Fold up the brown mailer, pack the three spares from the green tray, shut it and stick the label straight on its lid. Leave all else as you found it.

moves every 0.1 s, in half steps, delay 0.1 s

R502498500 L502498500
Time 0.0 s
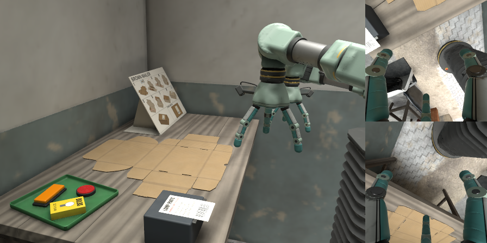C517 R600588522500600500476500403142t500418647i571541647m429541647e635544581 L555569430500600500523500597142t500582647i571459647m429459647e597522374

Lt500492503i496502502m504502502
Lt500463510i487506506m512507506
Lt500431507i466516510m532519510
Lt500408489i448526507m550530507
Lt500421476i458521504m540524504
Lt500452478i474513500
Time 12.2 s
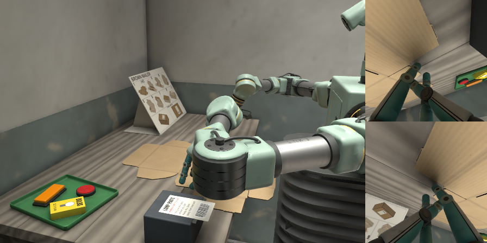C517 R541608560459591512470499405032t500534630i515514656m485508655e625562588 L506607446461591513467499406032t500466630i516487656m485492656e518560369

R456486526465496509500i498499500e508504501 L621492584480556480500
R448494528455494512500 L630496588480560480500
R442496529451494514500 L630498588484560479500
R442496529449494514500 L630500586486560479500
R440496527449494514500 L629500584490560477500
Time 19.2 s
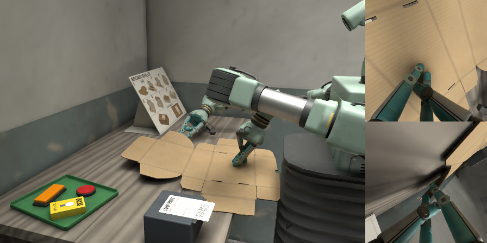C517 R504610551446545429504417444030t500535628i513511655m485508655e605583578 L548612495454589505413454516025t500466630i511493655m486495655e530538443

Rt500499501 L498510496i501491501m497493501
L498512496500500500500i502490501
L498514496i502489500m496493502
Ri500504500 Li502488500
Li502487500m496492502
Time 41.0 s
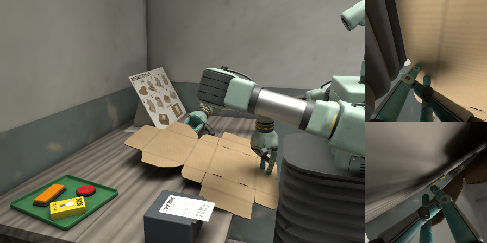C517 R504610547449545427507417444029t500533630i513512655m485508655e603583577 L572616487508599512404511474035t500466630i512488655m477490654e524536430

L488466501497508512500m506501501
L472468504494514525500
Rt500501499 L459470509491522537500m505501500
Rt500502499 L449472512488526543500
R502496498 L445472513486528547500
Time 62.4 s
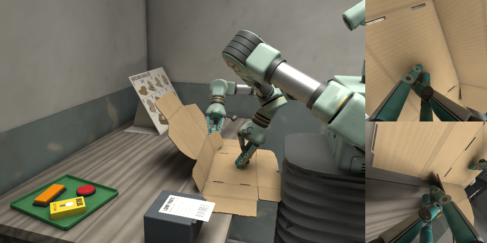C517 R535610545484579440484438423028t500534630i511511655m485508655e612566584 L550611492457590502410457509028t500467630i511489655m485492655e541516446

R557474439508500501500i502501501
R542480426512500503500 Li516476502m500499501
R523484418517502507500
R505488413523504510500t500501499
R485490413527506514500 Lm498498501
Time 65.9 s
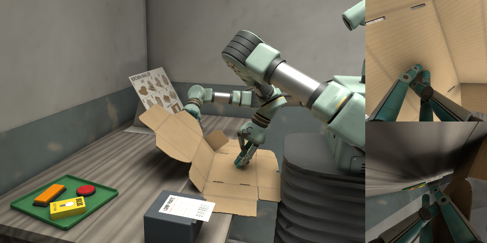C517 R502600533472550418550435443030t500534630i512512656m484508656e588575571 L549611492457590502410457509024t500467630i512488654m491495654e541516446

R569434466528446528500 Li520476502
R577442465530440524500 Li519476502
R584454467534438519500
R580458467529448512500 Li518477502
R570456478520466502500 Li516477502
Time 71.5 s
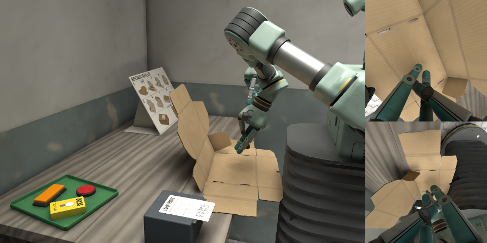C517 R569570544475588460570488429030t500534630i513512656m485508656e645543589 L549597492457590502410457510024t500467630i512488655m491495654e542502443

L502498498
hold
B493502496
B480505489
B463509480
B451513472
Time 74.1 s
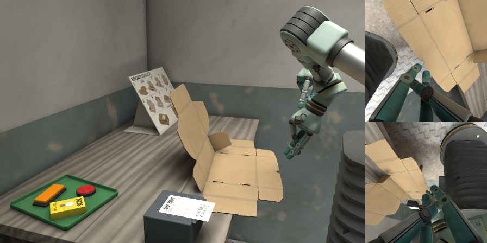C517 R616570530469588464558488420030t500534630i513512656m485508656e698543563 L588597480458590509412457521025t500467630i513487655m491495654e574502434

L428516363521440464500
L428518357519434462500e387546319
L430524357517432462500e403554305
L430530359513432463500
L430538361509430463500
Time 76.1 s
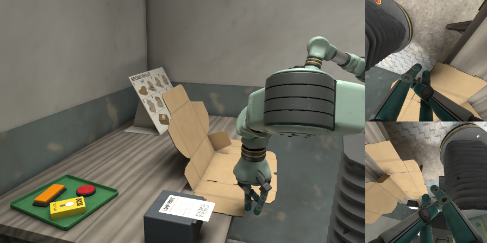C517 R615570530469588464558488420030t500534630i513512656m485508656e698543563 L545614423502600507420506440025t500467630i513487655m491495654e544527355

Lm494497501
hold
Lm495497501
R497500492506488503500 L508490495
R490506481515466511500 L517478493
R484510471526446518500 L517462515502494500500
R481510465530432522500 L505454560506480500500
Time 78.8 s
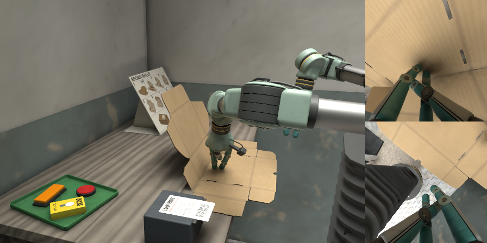C517 R596586494481598489511513599030t500534630i513512656m485508656e646536558 L531613484500596527469526409025t500467630i511487655m490495654e542539400

R486550451522418502500
R486558451522418502500 Li502502501
R488570451522418500500 Li504501501
R490580451522418498500 Li504502501
R492590451522418498500
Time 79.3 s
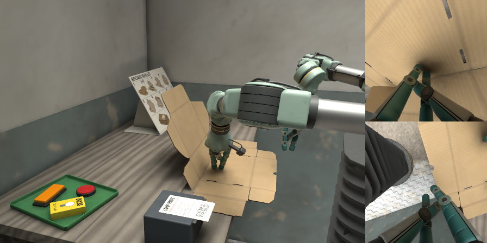C517 R593597485484599495454497589030t500534630i513512656m485508656e631536551 L531613484500596528469526409025t500467630i511487656m490495654e542539400

R492600449520418498500
R492610449520418496500 Li505502500
R492622447518418495500 Li506501501
R494608456516432495500 Li505502500
R498570472510458497500 Li504503500
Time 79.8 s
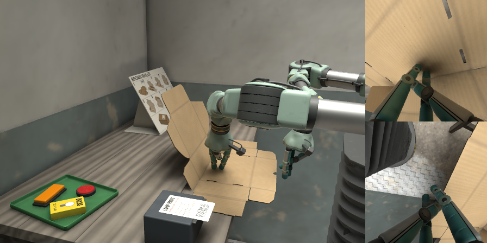C517 R591618474488599502412489547030t500534630i513512656m485508656e615543539 L531613484500596528469526409025t500467630i512487655m490495654e542539400

Li505502500
Li503503500
Li502504500
Li505503501
Li505503501
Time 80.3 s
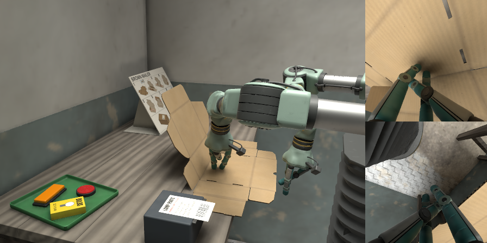C517 R591627471489599504405488529030t500534630i513512656m485508656e610547534 L531613484500596528469526409026t500467630i513487655m490495654e542539400

hold
R500498502 Li504504501
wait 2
R477498508 Li503505500
R459494513
R455474514500500502500
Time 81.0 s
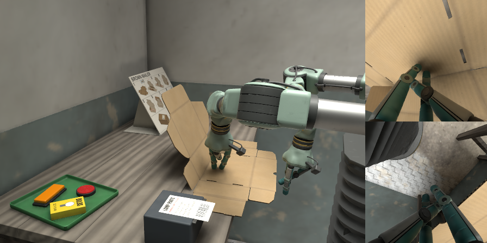C517 R590627471489599504405488530030t500534630i513512656m485508656e610546534 L531613484500596528469527409025t500467630i512487655m490495654e542539400

R469454511
R480436506 Li502506500
R479430508500500504500
R471432510t500505496 Li502506500
R465436517
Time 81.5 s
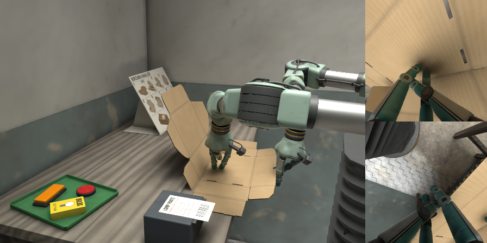C517 R584619473488599504405487530027t500529634i513512656m485508656e611540535 L531613484500596528469527409025t500467630i512488655m490495654e542539400

R458442526498500500500
R455450534496500500500t500507493 Li504506501
R451458542494500500500
R450466548492500503500 Li507507501
R448476552492500503500t500508492 Li508508501
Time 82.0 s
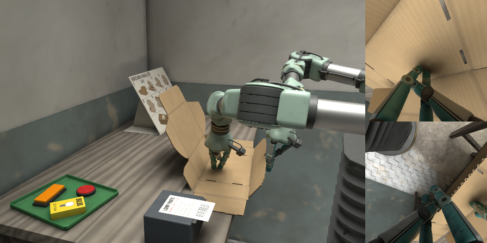C517 R576608478487599502405487530028t500530633i513512656m485508656e614532537 L531613484500596528469527409024t500467630i507486654m490495654e542539400

R448484550492500503500 Li512507502
R444488545492500501500t500507493 Li511508502
R439488535492500499500t500507493 Li511509502
R434482524494500499500 Li515508502
R433478514494500499500t500504496 Li517507503
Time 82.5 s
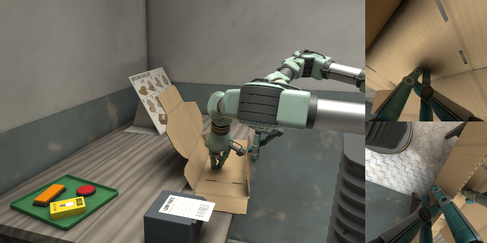C517 R566605487487599496405489530031t500536628i513512656m485508656e618532541 L531613484499596528469527409024t500467630i505486654m490495654e542539400

R439480509t500504496 Li519507503
R446490506496500500500t500497503m499502500 Li515510502
R458504507496500498500t500495505m500503500 Li515511502
R468514507t500495505i502507501m500504500 Li518510502
R480514506i502508501 Li519510502
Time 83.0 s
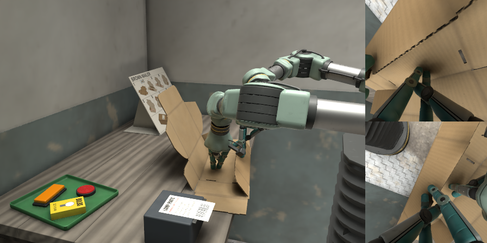C517 R554602490489599493405491530027t500537627i511507654m485505655e615532537 L530613484499596528469527409024t500467630i506486654m490495654e542539400

Ri502509501m500505500 Li520510502
Ri503511502m500507501 Li521511502
Ri504512502 Li522511502
Ri504513502m501507501 Li523511502
Ri505514502m500509501 Li524511501
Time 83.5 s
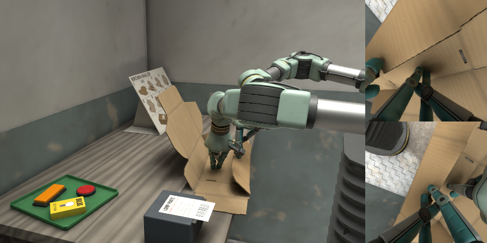C517 R552603490490599491405493530025t500534630i511506655m485504655e614533537 L530613484498596528469527409023t500467631i506487654m490495654e542539400

R494498504500496502500i503514501m499510501 Li525512501
R495486514502488502500i503515501m499510501 Li526512501
R504478524502484504500i504516501m499510501 Li527512500
R521478534i503516501m498510502 Li528512500
R539484535i503514501m497507502
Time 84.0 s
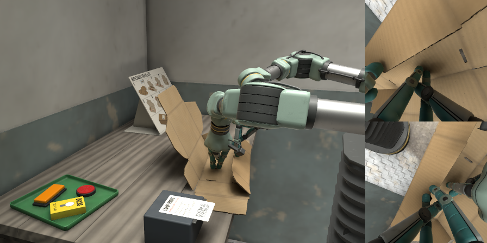C517 R552601492489599491404492525028t500534630i513511655m487509655e615532537 L530613485498596529469527409023t500467631i508488655m490495654e542539400

R551486530i501503501 Li525514499
R558486517i499492500 Li526513500
R560486503i495493499m499501500 Li525513501
R564490493i497493499m498497500 Li524512502
R567494486i496492499m499495499
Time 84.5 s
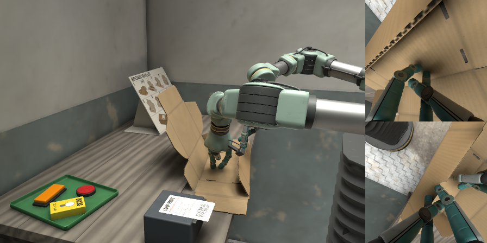C517 R561598497488599491403490523038t500534630i518520657m485515656e623529544 L530613485499596528469527409025t500467631i514489651m490495654e542539400

R567490488m499495499 Li522511503
R566476493500504496500i494490499m500496499 Li522511503
R550468500498518494500i491492498m500498500 Li521510504
R528468504493542491500i495498499
R511480507489564489500i498501499 Li521509503
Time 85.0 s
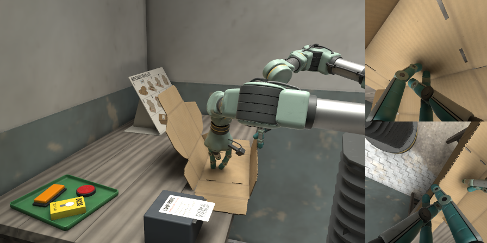C517 R574594495488599491404491525031t500534630i514511656m485508655e631526549 L530613485499596528469527409025t500467631i514490653m490495654e542539400

R499488510485578487500 Li520508503
R495492512485582485500i501502500 Li519508502
R495492514485584485500
R493492517487582485500 Li521506502
R494494519487582485500 Li520506502
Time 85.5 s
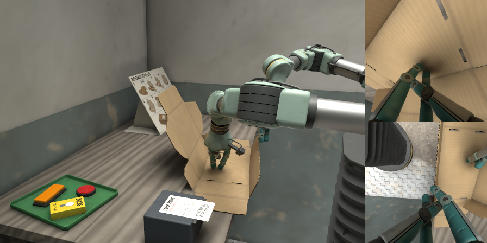C517 R575591497491599487428503569030t500534630i512512655m485508656e633528551 L530613485499596528469527409024t500467631i513491655m490495654e542539400

R494492521489582483500 L505518492
R492492521489582483500 L505506492i521504502
R492494523488582481500 L507492491i521504502
R492494523489582483500 L511480491496504500500i521503502
R494494523488582481500 L523474488498512500500i517503501
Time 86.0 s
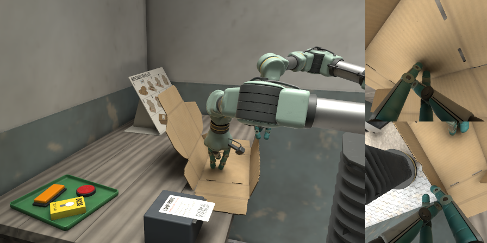C517 R573590502494598482479516597030t500534630i512512655m485508655e635530552 L530612484499596527470526408026t500467631i518492656m490495654e543538400

R494492523490582481500 L537470485502524502500i504498500
R496494520493568483500 L541476485504528500500i488493500
R497496512495544488500 L529486490i483493499
L513492493i484497498
Li490499498
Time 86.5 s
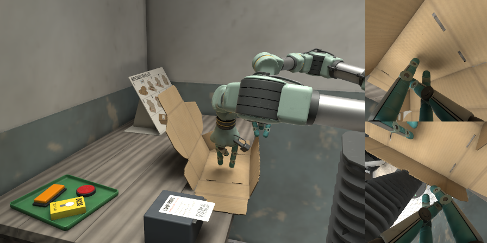C517 R572589507496597478532522592030t500534630i512512655m485508655e636532553 L536608482503596528458526413031t500467631i523488657m490495654e542535397

Li495500499
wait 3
R502496496
hold
R503496494
hold
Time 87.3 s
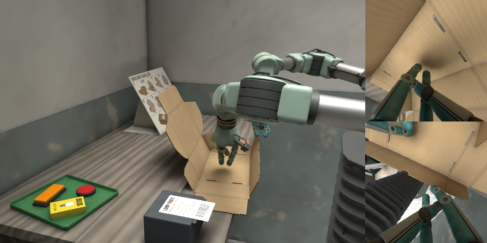C517 R572589507496597478534522591030t500534630i512512655m485508655e636533553 L536608482503596528457527414025t500467631i513488656m490495654e542535397

hold
hold
R499498508498526494500
R495496516495552486500
R492496523492574481500
R492496525492580477500
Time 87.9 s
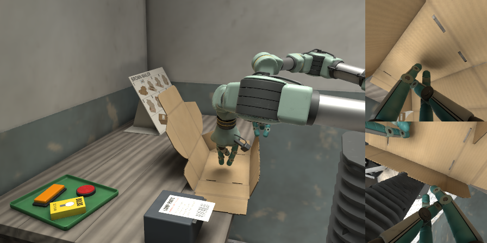C517 R572589507497597477545522587030t500534630i512512655m485508655e636533554 L536608482503596528457527414025t500467631i513488656m490495654e542535397

R492498525492580475500
R492498525492580475500
R492498525492580475500
R492498525494580472500
R492500525494580472500
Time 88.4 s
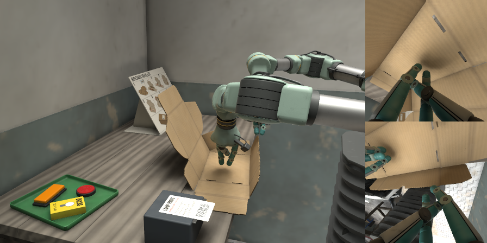C517 R570589513499596472587514547030t500534630i512512655m485508655e636535554 L536608482503596528457527414025t500467631i513488656m490495654e542535397

R492500525496580472500
R492502525496580470500
R492500525496580470500
R492502525495580468500
R492502523496578470500
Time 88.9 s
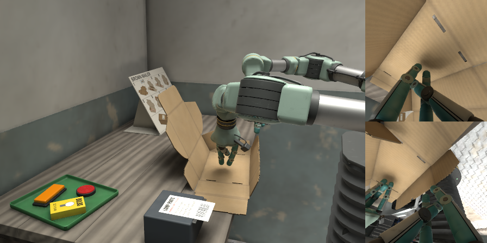C517 R568590518502595468600495492030t500534630i512512655m485508655e636537554 L536608482503596528457527414025t500467631i513488656m490495654e542535397

R492504523497578468500
R492506523497578468500
R492508521497578466500
R494508521497578466500
R494510519497578464500
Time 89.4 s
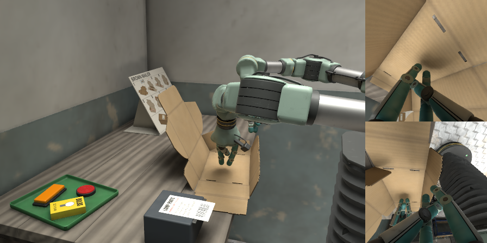C517 R566591524504593464577474441030t500534630i512512655m485508655e634538553 L536608482503596528457527414025t500467631i513488656m490495654e542535397

R496512518499576464500
R495514514499576462500
R495516514499576462500
R495516512499576462500
R497522512501574462500
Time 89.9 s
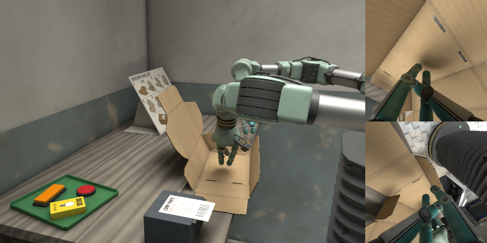C517 R565594527507591459526459413030t500534630i512512655m485508655e632541552 L536608482503596528457527414025t500467631i513488656m490495654e542535397

R495538514501564466500
R495554516502552472500
R497548512501532484500
hold
R502506500500506498500
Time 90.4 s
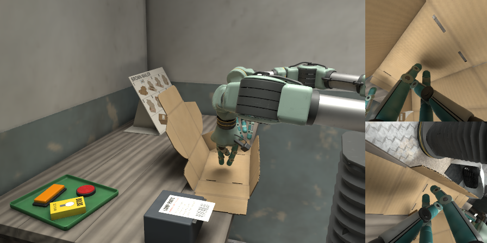C517 R563602531509589456478458412030t500534630i512512655m485508655e629546550 L536608482503596528457527414025t500467631i513488656m490495654e542535397

hold
hold
hold
R512498495
R521498492
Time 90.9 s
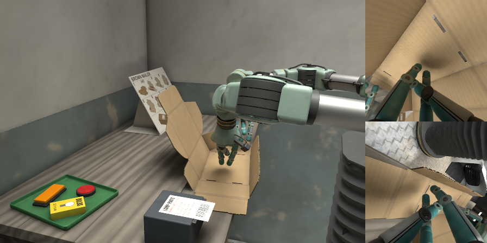C517 R563604531509589455475458413030t500534630i512512655m485508655e629547550 L536608482503596528457527414025t500467631i513488656m490495654e542535397

R531498489
R535498487e525514516 Le500504504
R535498487
R535498487
R533496487
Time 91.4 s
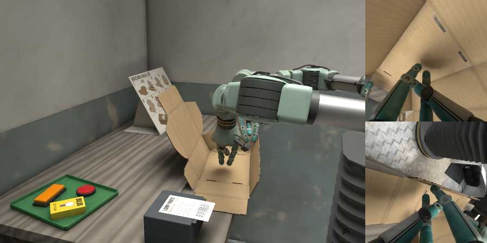C517 R569604530509589455475458412030t500534630i512512655m485508655e634548554 L536608482503596528457527414025t500467631i513488656m490495654e542535397

R533496487 L502498498
R531496487
R525498490
R517498493
hold
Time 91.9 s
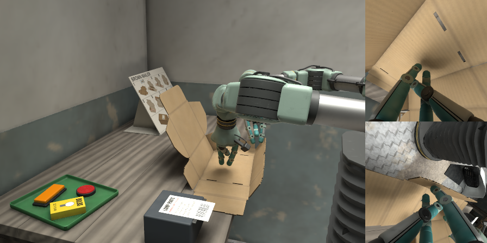C517 R575604528509589455475458412030t500534630i512513655m485508655e641549557 L536608482503596528457527414025t500467631i513488656m490495654e542535397

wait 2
R504496498
R504494498i501499500
R494484500
R484474503 L504498498500502500500
R485460513 L515508493500506500500
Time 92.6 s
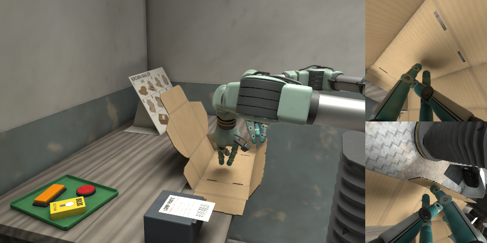C517 R575603528509589455475458413030t500534630i513512655m485508655e641548557 L536608482503596528457527414025t500467631i513488656m490495654e542535397

R501450518500500502500i500501500 L527518488500512500500
R539442513495504506500 L531524485500512500500
R574442502489508515500 L527524488500510500500
R609466487482512522500 L517524493500506500500
R627496477478514524500 L510524495
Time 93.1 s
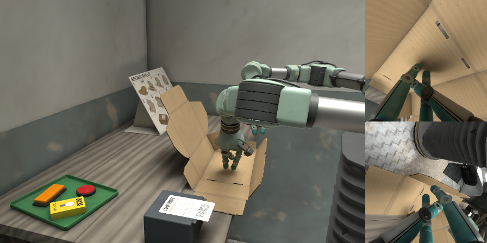C517 R578594530505588453475456414030t500534630i513512655m485508655e646545559 L540611481505596527452526416025t500467631i513488656m490495654e542537396

R620544474476514522500 L504524498
R596582476478514520500 L500528498
R549616484479510516500 L498530498
R507626493485508513500
R488598499 Li504500501
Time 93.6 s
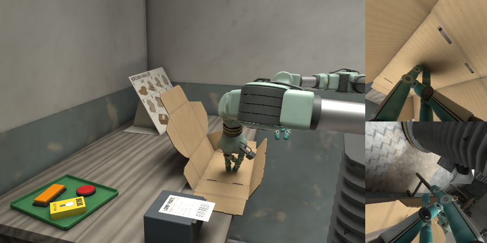C517 R599603526487580441476440424030t500534630i513513655m485508655e677555565 L542613480506596528451527417024t500467631i510488655m490495654e541539395

Li505500501
Li505501501
Li505501501
R500498500 Li505501501
Li506501501
